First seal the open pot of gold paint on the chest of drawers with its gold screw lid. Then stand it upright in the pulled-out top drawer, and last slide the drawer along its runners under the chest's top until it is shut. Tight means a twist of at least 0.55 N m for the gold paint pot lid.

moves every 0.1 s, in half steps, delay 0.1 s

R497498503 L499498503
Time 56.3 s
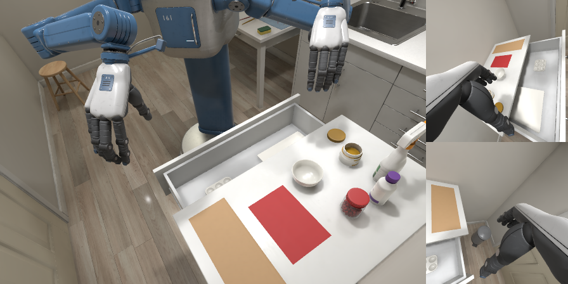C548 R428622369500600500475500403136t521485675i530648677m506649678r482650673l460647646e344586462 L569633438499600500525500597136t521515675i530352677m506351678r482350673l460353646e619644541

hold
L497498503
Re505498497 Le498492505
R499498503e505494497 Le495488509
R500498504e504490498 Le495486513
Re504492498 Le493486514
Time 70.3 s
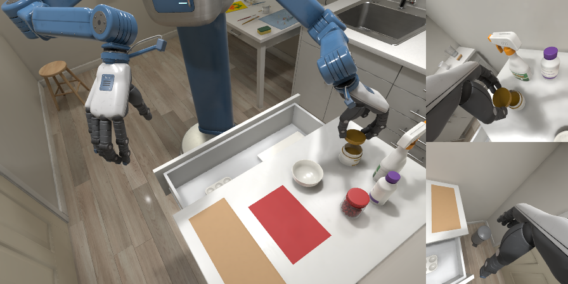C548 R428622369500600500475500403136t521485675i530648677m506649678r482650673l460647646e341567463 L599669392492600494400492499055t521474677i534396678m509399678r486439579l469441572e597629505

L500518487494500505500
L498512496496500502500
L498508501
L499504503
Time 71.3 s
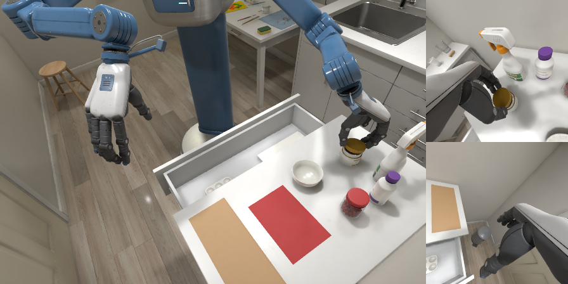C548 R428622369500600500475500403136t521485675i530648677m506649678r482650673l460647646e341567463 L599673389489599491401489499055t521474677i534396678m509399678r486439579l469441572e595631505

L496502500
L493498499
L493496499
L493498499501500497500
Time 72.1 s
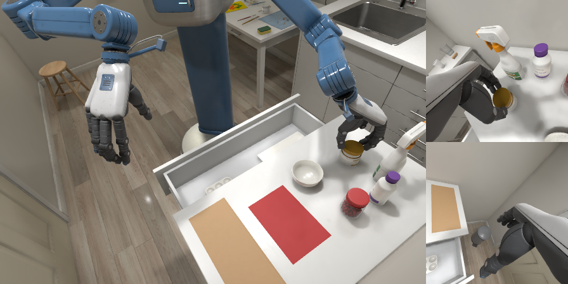C548 R428622369500600500475500403136t521485675i530648677m506649678r482650673l460647646e341567463 L598675388497600497400497499055t521474677i534396678m509399678r486439579l469441572e594630500

L496504502
L497508503
L499508503500500500500
L499496503
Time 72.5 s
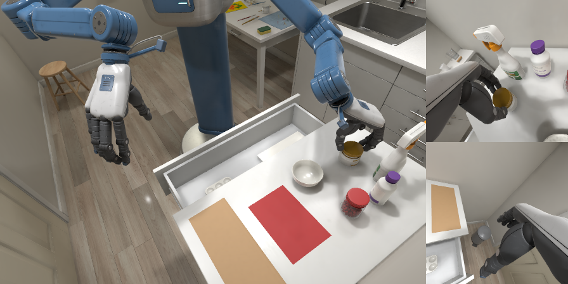C548 R428622369500600500475500403136t521485675i530648677m506649678r482650673l460647646e341567463 L597676388500600499400500499055t521474677i534396678m509400678r486439579l469441572e593631499

hold
L499498503
hold
hold
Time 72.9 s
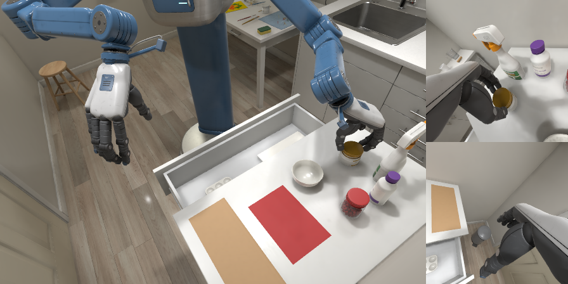C548 R428622369500600500475500403136t521485675i530648677m506649678r482650673l460647646e341567463 L597676388500600500400500499055t521474677i534396678m509400678r486439579l469441572e593631498

hold
hold
Lt502482497i499509499m500508498
Lt500498500i500501500m500501500
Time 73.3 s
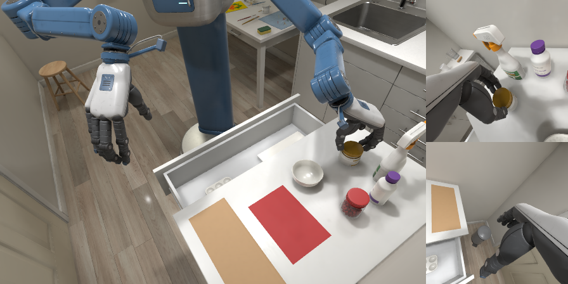C548 R428622369500600500475500403136t521485675i530648677m506649678r482650673l460647646e341567463 L597675388500600500400500499055t522474677i534396678m509400678r486439579l469441572e593631498

Lt500501500i500499500m500499500
hold
Lt499500500i500499500m500499500
Lm500499500
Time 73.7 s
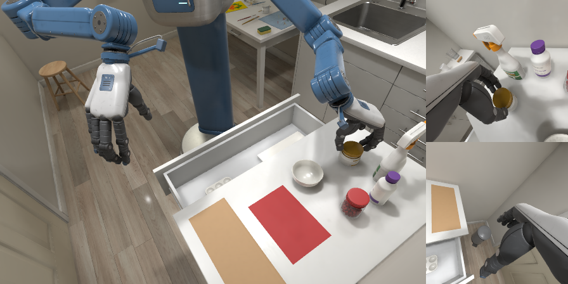C548 R428622369500600500475500403136t521485675i530648677m506649678r482650673l460647646e341567463 L597676388500600500400500499059t522477677i534394678m509398678r486439579l469441572e593631499

Lt500503500i500497500m500496500
Li500497500
Lm500498500
Lt500499500m500497500r500502506l500500504
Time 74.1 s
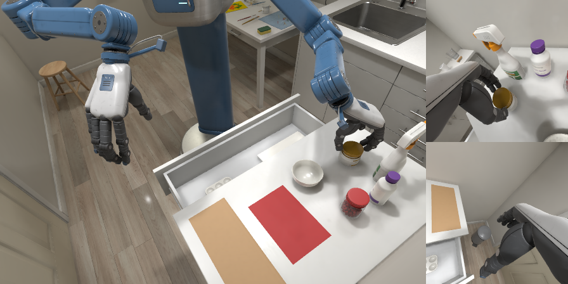C548 R428622369500600500475500403136t521485675i530648677m506649678r482650673l460647646e341567463 L597676388500600500400500499065t522479677i534391678m509394678r486439579l469441572e593631499

Lt500497500r500502505l500502505
Lr500503510l501503508
L498498501r500501506l501501505
L498502501r500499505l500499504
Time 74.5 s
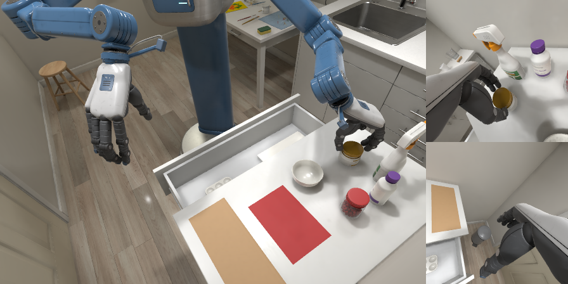C548 R428622369500600500475500403136t521485675i530648677m506649678r482650673l460647646e341567463 L597676388500600500400500499064t522477677i534391678m509392678r486442588l469444580e593631498

L498502501r500500503l501500502
Ll501501502
hold
L497498503r500501501
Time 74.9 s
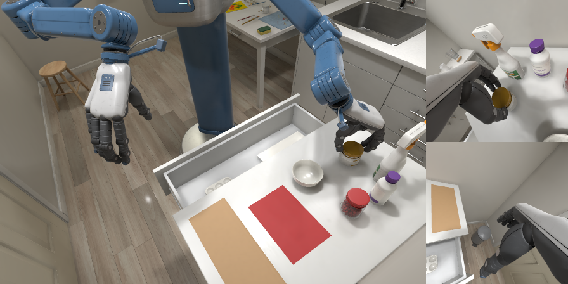C548 R428622369500600500475500403136t521485675i530648677m506649678r482650673l460647646e341567463 L597676388500600500400500499064t522477677i534391678m509392678r486442592l470444583e593631498

hold
hold
L499496503t500499500i500501500r500500501l500500502
Lt500496500i500505500m500504500
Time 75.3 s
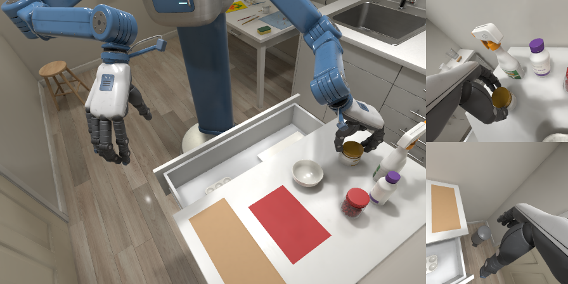C548 R428622369500600500475500403136t521485675i530648677m506649678r482650673l460647646e341567463 L597677388500600500400500499063t522476677i534391678m509392678r486443593l470444584e592631498

Lt500494500i500506500m500505500
Lt500499500i500506500m500505500
L499500503i499500500m500505500
L499504503t500492499i499504499m500502499l501500499
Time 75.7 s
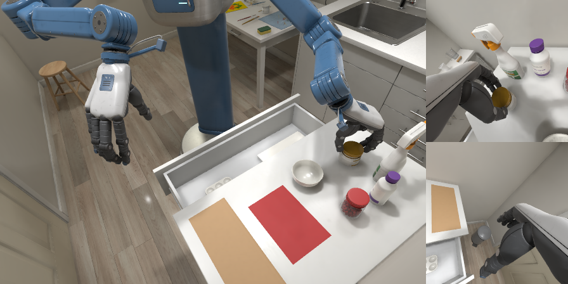C548 R428622369500600500475500403136t521485675i530648677m506649678r482650673l460647646e341567463 L597677388500600499400500499059t521476677i534395679m509397678r486443594l469444585e592631498

L497510503t501479496i499509498m500506498r500499496l501500497
L497512503t502468493i499515497m500511496r500500496l501500496
L499514503t503467492i498516497m500513496r500500496l501500496
L499514503i498517497r500500496l501499496
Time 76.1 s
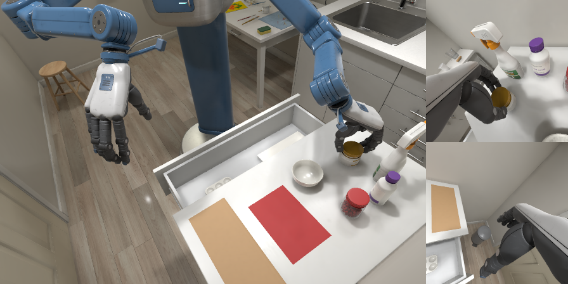C548 R427622369500600500475500403136t521485675i530648677m506649678r482650673l460647646e341567463 L597678388500600499400500499055t521473676i534396678m509398677r486443590l470444581e592631498

L499516503r500500496
Lr500499496l500499497
L499518503m499513497r499499496l500499497
L498518505
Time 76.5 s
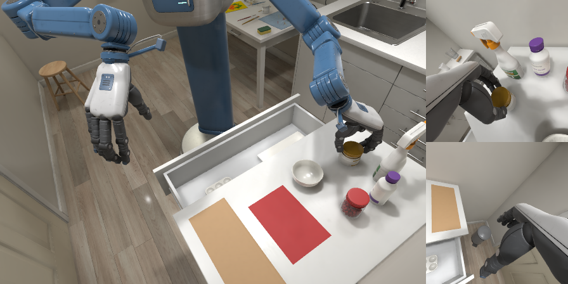C548 R427622369500600500475500403136t521485675i530648677m506649678r482650673l460647646e341567463 L597678388500600499400500499055t521473676i534396678m509398677r486442585l470443577e592632498

L494518511r499499496l500499497
L492518517
L491518519r500498497l500499497
L491518519503514501500
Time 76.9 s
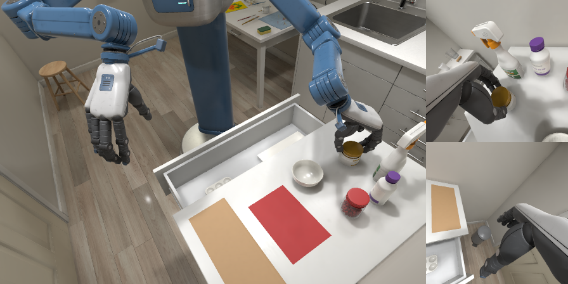C548 R428622369500600500475500403136t521485675i530648677m506649678r482650673l460647646e341567463 L597678388501600498400501499054t522472676i534395678m508398677r486442581l469441574e592632500

L494520516503534501500
L497520512503552501500r499498499
L498520510503564501500
R501498502 L500520509503568501500
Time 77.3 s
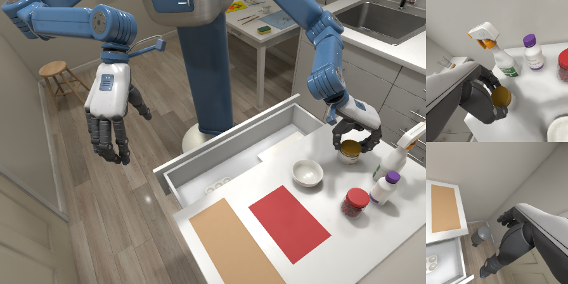C548 R427622369500600500475500403136t521485675i530648677m506649678r482650673l460647646e341567463 L596678390501600499405501531054t523472676i534395678m508398677r485439579l469441572e601626509

L500520509502570504500
L498520510502570504500
L498520510501570502500
L498520510501570502500
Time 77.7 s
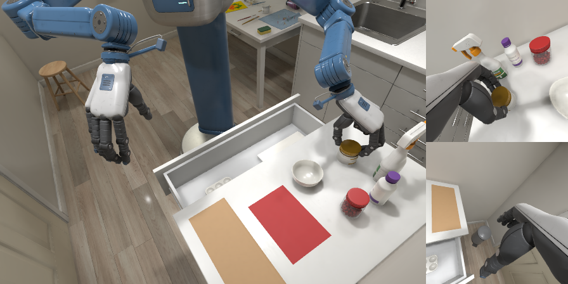C548 R428622369500600500475500403136t521485675i530648677m506649678r482650673l460647646e341567463 L597678389501600499431501572054t523472676i534395678m508398677r485439579l469441572e612615520

L498520510501570502500
L498520510502568504500
L499522512502568504500
L499522512502568504500
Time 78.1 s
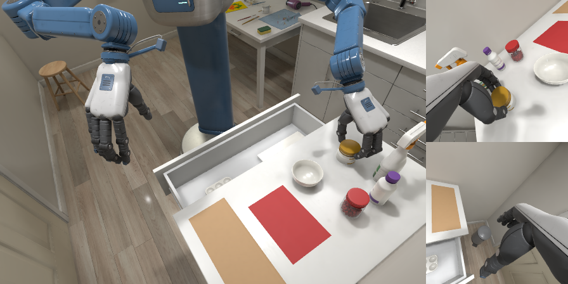C548 R428622369500600500475500403136t521485675i530648677m506649678r482650673l460647646e341567463 L596677389500600499474501596054t522472676i534395678m508398677r485439579l469441572e620601526

L500522513503570501500
L500520513503570501500
L499520512504564505500
L499520512506560508500
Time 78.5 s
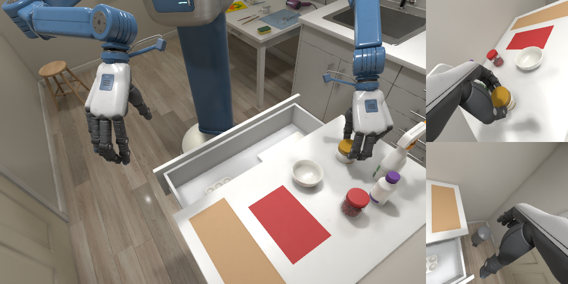C548 R428622369500600500475500403136t521485675i530648677m506649678r482650673l460647646e341567463 L596677388500600499522501598054t522472676i534395678m508398677r485439579l469441572e625585522

L499520512505562506500
L500522513503572501500
L500520513501580497500
L499522516501580497500
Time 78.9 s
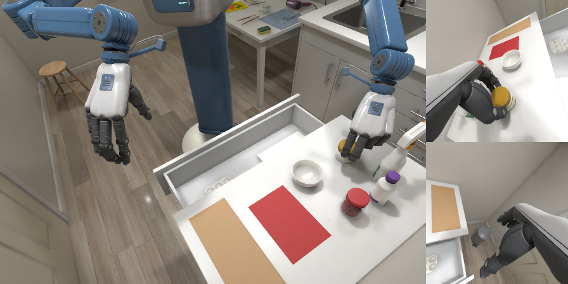C548 R427622369500600500475500403136t521485675i530648677m506649678r482650673l460647646e341567463 L596677388499600499563501578054t522472676i534395678m508398677r485439579l469441572e623586515

L499526518504576500500
R499498503 L501528522506576499500
L499524518506576499500
L496514506504572498500
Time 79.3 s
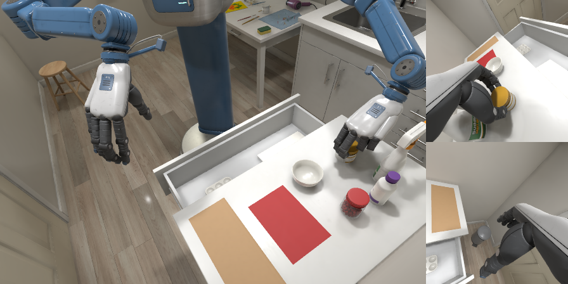C548 R427622369500600500475500403136t521485675i530648677m506649678r482650673l460647646e341567463 L596677389499600499590501544054t521472676i534395678m508398677r485439579l469441572e617595504

L496514500504562498500
L496514500504540498500
L497514503504518498500
R499498503
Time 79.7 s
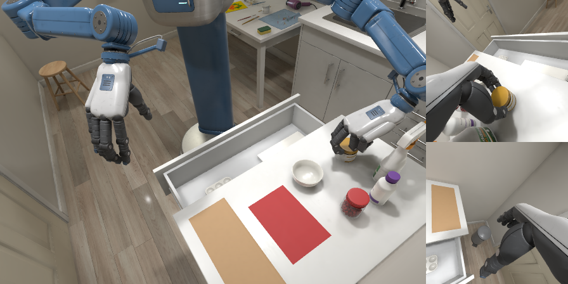C548 R428622369500600500475500403136t521485675i530648677m506649678r482650673l460647646e341567463 L596677389499600500600501510054t523472676i534395678m508398677r485439579l469441572e612600494

L499514507
hold
hold
R503504507499498494500t500503501i500497501m500496500r500496500l500497501 L498502505501496497500
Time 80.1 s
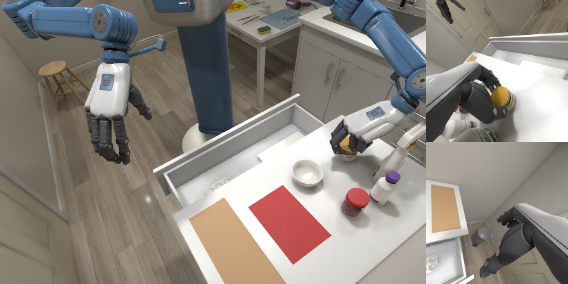C548 R428622369500600500475500403136t521485675i530648677m506649678r482650673l460647646e341567463 L596677389499600501600501509054t523472676i534395678m508398677r485439579l469441572e611600494

R510514517498496486500t500507501i500493501m500493500r500493500l500495503 L498484505501490497500
R517528532497496475500t500510501i500490501m500490500r500490500l500493504 L494458507499484498500
R521538541497494466500t500510500i500490500m500490500r500490500 L489428510499478498500
R523538545498492463500t500510500i500491500m500489500r500490500l501494503 L478424515499474498500e535436532
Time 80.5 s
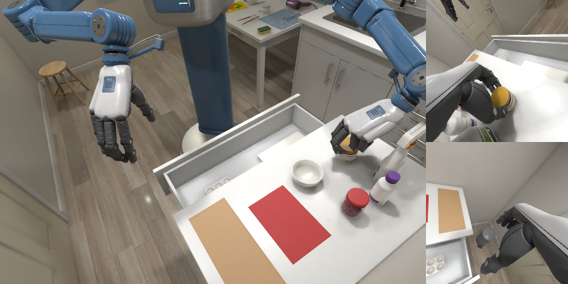C548 R432626372512599499477502403124t521494677i530639678m506640678r482640673l460641649e334575467 L595673389500600501598500518055t522472676i534395678m508398677r485439579l469441572e616594499

R520534539498494468500t500510500i500491500m500489500r500490500l501494503 L466444518499474498500e531436528
R519530531498496472500t500510500i500490500m500489500r500490500l500492503 L460466519498476501500e524448522
R519530527498496472500t500511500i500490500m500490500r500489500l500492503 L459474517498478501500e515472524
R522536529497494470500t500504500i500499500m500499500r500495500l500493502 L449482519498478501500e507510530
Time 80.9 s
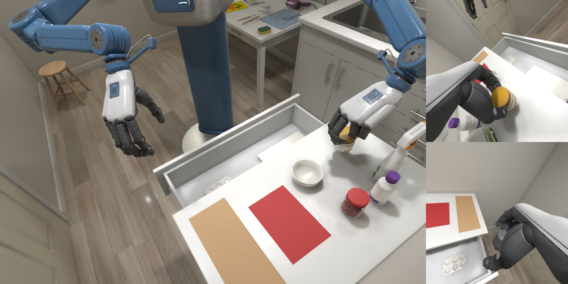C548 R437633379533594499482505402098t521507677i530626678m506626678r482627673l461631653e327586474 L588662391501600501594498535055t522472676i534395678m508398677r485439579l469441572e622581505

R528544538497492464500t500514500i500495500m500497500r500496500l500493501 L431488523499474503500e497552541
R530550546496492458500t500501500i500498500m500497500l500496501 L417496530499472503500e492570544
R532554551496492453500t500501500i500496500 L407494532498468501500e494550538
R536560554496492449500t500496500 L399494534497466499500
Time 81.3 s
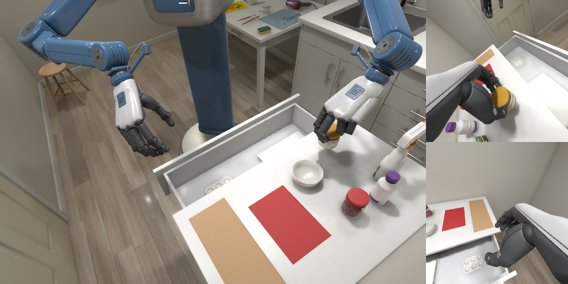C548 R446643388559581499491506401085t521514677i530621678m506621678r482621673l461624655e321601486 L571661396501600501584499555054t522472676i534395678m508398677r485439579l469441572e622590515

R540564554495492447500 L396496533498466501500
R542568553495492447500 L395498531498466501500
R547568553496490449500 L397498530499466503500
R550564552496490449500 L397498530499466503500t503469493m500514495
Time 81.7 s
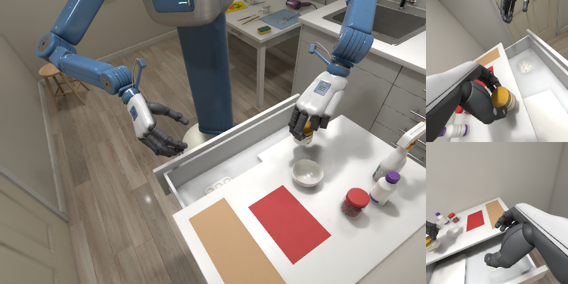C548 R457655399583555503500505400086t521513677i530620678m506620678r482621673l461624655e320619500 L550661402501600501567498574054t522472676i534395678m508398677r485439579l469441572e622591519

R556562549496492453500 L395498531499466503500
R562556544499496459500 L393498532498464501500
R570548538499496465500 L393498532498464501500
R578542535498496472500 L397498530498466501500
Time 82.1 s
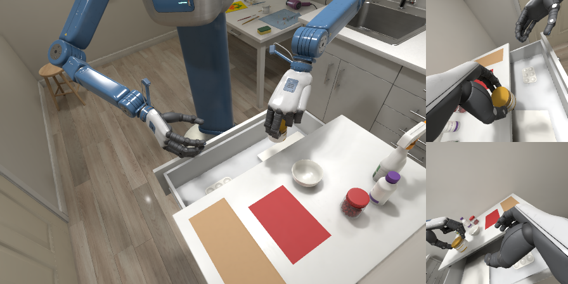C548 R468665407595531507506502400086t521513677i530620678m506620678r482621673l461624655e326625500 L531661407501600501549498587054t522472676i534395678m508398677r485439579l469441572e619599515

R583534528498498481500 L406496526498470501500
R588526523499498487500 L421496524498474501500
R583514517 L435494521501480502500
R576508511 L448496517501484502500
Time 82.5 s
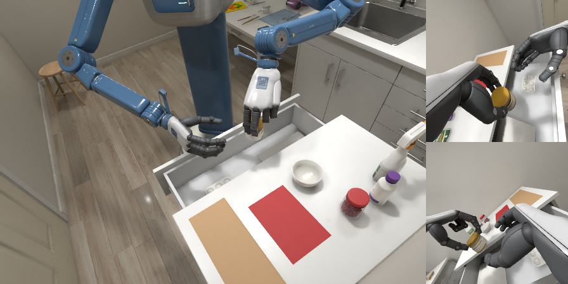C548 R488671412598517509509499400086t521513677i530620678m506620678r482621673l461624655e339632496 L512662412500600501528499596054t522472676i534395678m509398677r485439579l469441572e608617510

R566506509500502500500 L463496511500490500500
R556504507 L474498510500494500500
R547502507 L487496506
R538500506
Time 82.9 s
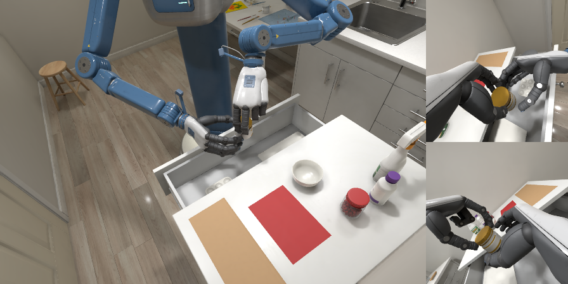C548 R500672413598517509509500400086t521513677i530620678m506620678r482621673l461624655e351641499 L506662413500600501523499597054t522472676i534395678m509398677r485439579l469441572e602623507

R525500506 L499496503500500500500t504468493
R515498504
hold
hold
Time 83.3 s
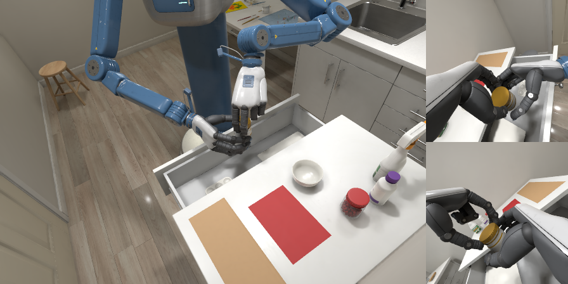C548 R505673414598517509509500400086t521513677i530620678m506620678r482621673l461624655e355644501 L506662413500600501522499597054t524472676i534395678m509398677r485439579l469441572e602624507

hold
hold
hold
hold
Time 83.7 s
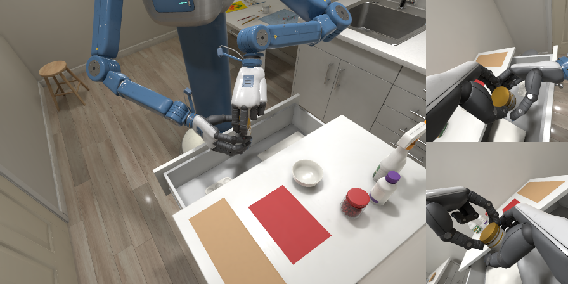C548 R505673413598517508508500400086t521513677i530620678m506620678r482621673l461624655e355644502 L506662413500600501523499597054t524472676i534395678m509398677r485439579l469441572e602624507

R500496504 L499498503
R498494505 L499500503
hold
R498496505
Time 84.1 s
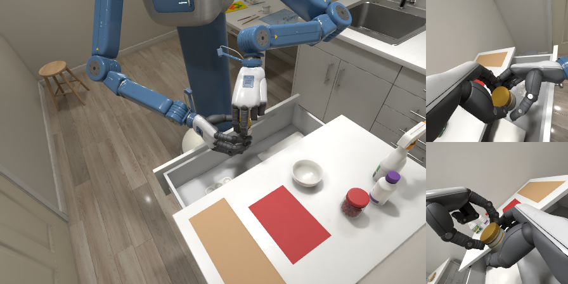C548 R505673414598517508508500400086t521513677i530620678m506620678r482621673l461624655e355645502 L506662413500600501523499597054t524472676i534395678m509398677r485439579l469441572e602624507

hold
Lt501468492m500513496
hold
hold
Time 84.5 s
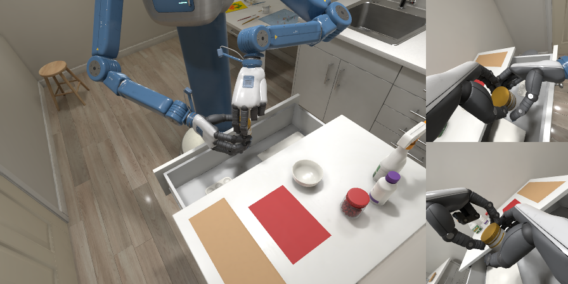C548 R505673414598517508508500400086t521513677i530620678m506620678r482621673l461624655e355645502 L506662413500600501523499597054t523472676i534395678m509398677r485439579l469441572e602624507

hold
hold
hold
hold
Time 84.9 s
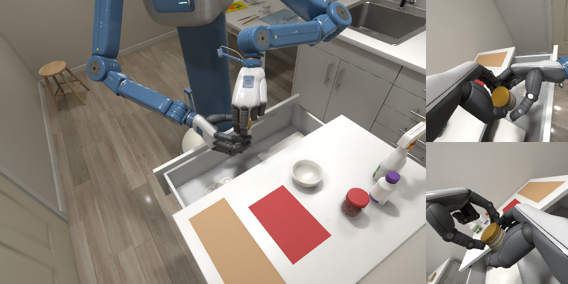C548 R505673414598517508508500400086t521513677i530620678m506620678r482621673l461624655e355645502 L506662413500600501523499597054t523472676i534395678m509398677r485439579l469441572e602624507

hold
hold
R490498502t500503500i500498500m500497500r500497500l500498500
R481498502t500506500i500494500m500493500r500493500l500494500
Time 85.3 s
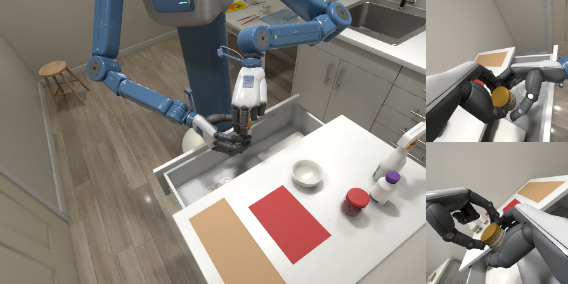C548 R505673414598517508508500400086t521513677i530620678m506620678r482621673l461624655e355644502 L506662413500600501523499597054t523472676i534395678m509398677r485439579l469441572e602624507

R478498501t500509500i500491500m500491500r500491500l500491500
R483498501t500511500i500490500m500490500r500490500l500490500
Rt500510500i500490500m500489500r500490500l500490500
Rt500510500i500489500m500489500r500489500l500490500
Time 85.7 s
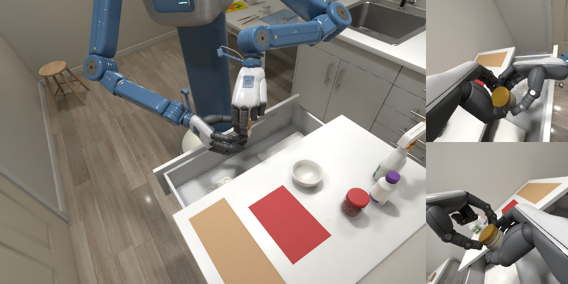C548 R501673413598517508508500400061t522525677i530608678m506607678r482608673l461611655e351642501 L506662413500600501523499597054t523472676i534395678m509398677r485439579l469441572e602624507

Rt500498500i500499500m500499500r500495500
Rt500510498i500495499m500499499r500497500
Rt501523496i500489498m500496498 L499496503
Rt502531493i499484497m500492498
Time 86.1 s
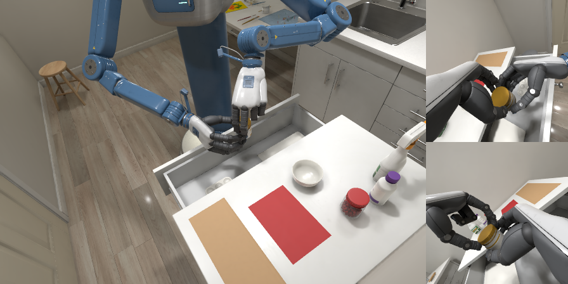C548 R501673413598517508508500400059t522526677i530606678m506606678r482602673l461604655e352642501 L507662413500600501522499597054t523472676i534395678m509398677r485439579l469441572e602624507

hold
Rt502531493i499480496m500488497r500497500l500498500 L497496503500510500500
Rl500497500 L497498503500526500500
L499498503500548500500
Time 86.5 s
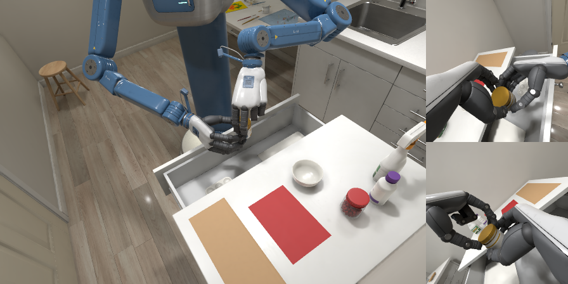C548 R501673414598517508508499400057t521527676i530606678m505606678r482599673l461602655e352643501 L506662413500600501530499595054t523472676i534395678m509398677r485439579l469441572e604621507

L497498503500566500500
L497498503500574500500
L497498503501574502500e533418467
L497498503502572504500
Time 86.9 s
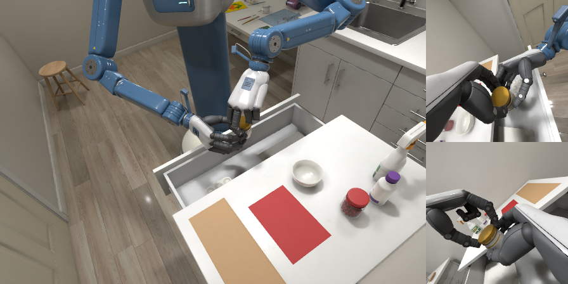C548 R502673414598517508508500400057t521527677i530605678m505606678r482599673l461601655e352643501 L506662413502600501572498570054t523472676i534395678m509398677r485439579l469441572e612605502

L497498503502568504500
L497498503501568502500
L497498503501570502500
L497498503501574502500
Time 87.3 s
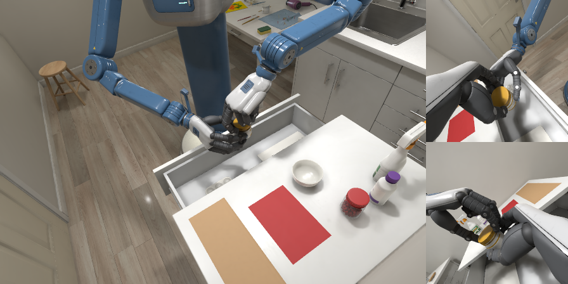C548 R502673414598517508508499400057t521527677i530605678m505606678r482599673l461601655e352643501 L506662413502600500594498534054t523472676i534395678m509398677r485439579l469441572e611601495

L497498503503576501500
L495498504502578499500
L495498504502578499500
Rt504532492 L495498504501578497500
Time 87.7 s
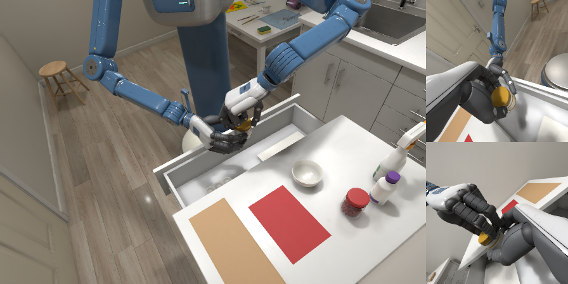C548 R502673414598517508508499400057t520527677i530605678m505605678r482599673l461601655e352643502 L505662413500600499598500480054t523472676i534395678m509398677r485439579l469441572e602608484

L497498503503578497500
L497496503503578497500
R499496503500500500500t504533492i500483496m501491498 L499496503499494498500
Lt493468492m500510497
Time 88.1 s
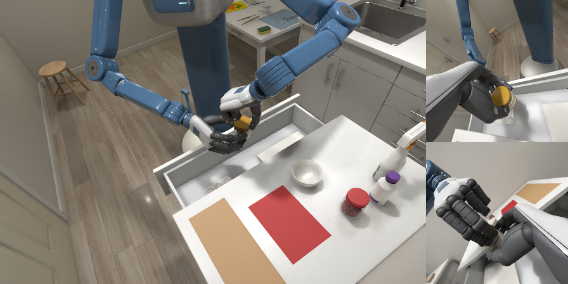C548 R502673413598518507507499400057t521525677i530604678m505604677r482599673l461601655e353646505 L504662413499600499576500435054t530472676i532394678m508400677r485439579l469441572e594612476

hold
R500494504 L500494504t500469493m500513496
hold
R496496502 L496498500
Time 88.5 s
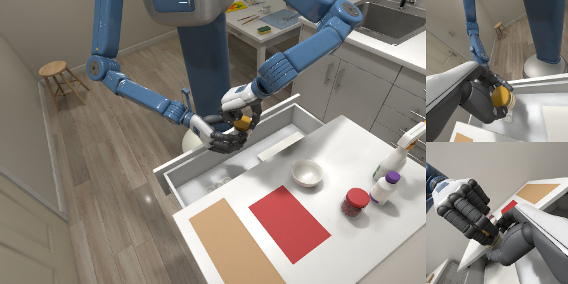C548 R502674414598518507507499400057t521526677i530605678m506605678r482599673l461601655e353645504 L505662413500600499587499450054t523472676i534394678m508398677r485439579l469441572e597611478

L497496503500508500500
L500496504500520500500
L500498504500530500500
R500496504 L500498504500532500500
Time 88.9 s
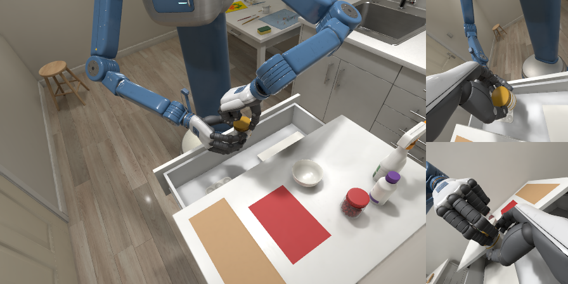C548 R502673414598518507507499400057t522526677i530604678m506605677r482599673l461601655e353646505 L505662413500600499582500443054t525472676i533394678m508398677r485439579l469441572e594611476

L497498503499526498500
L498498505501516497500t493468492
hold
Lt490468492m501510497
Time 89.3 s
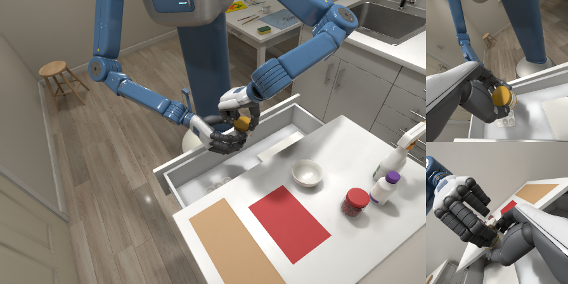C548 R502674413598518506506499400057t522525677i530604677m506604677r482599673l461601655e354648507 L504663413499600499574500433054t529472677i532394678m508400677r485439579l469441572e592612474

hold
hold
Lt490468492i500518496
hold
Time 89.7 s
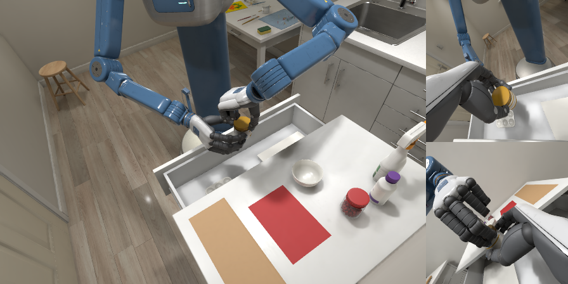C548 R501674413598518505505499400057t522525677i530603677m506604677r482599673l461601655e355648508 L504663413499600500575500434054t528472677i532394678m508400677r485439579l469441572e592612474

Lt489468492
hold
R499496503500500500500
Ri499484497m500493499 Lt489468492i501518497
